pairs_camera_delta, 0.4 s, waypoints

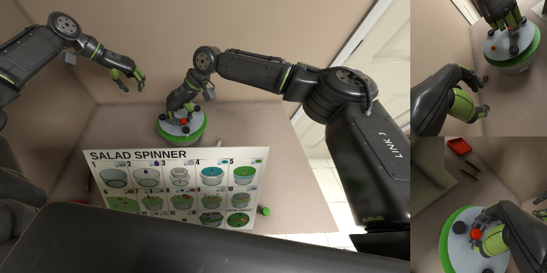R -79 -58 541, 6 56 83, -98 19 -5, 18, tips 15 28 124, 24 61 125, 6 62 125, -10 43 56, -22 42 51. L -276 -185 574, 0 55 83, -98 18 -12, 34, tips 15 -22 124, 24 -72 125, 6 -72 125, -10 -40 66, -22 -39 60. Base. Head 9 56. Camera 561, 0 -56 -83

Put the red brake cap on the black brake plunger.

R: position x=+0 y=+0 z=+0 rotation rx=+0.1 ry=-0.3 rz=+0.2 grip=+13 thumb thumb_x=+0 thumb_y=-4 thumb_z=+0 index index_x=+0 index_y=+8 index_z=+0 middle middle_x=+0 middle_y=+7 middle_z=+0 ring ring_x=+0 ring_y=-1 ring_z=+4 little little_x=+0 little_y=-1 little_z=+3 | L: position x=-1 y=+0 z=+0 thumb thumb_x=+0 thumb_y=+0 thumb_z=+0 index index_x=+0 index_y=+0 index_z=+0 middle middle_x=+0 middle_y=+0 middle_z=+0 ring ring_x=+0 ring_y=+0 ring_z=+0 little little_x=+0 little_y=+0 little_z=+0 | base forward=+0 left=+0 turn_left=+0.0 | head pan=+0.3 tilt=-0.1
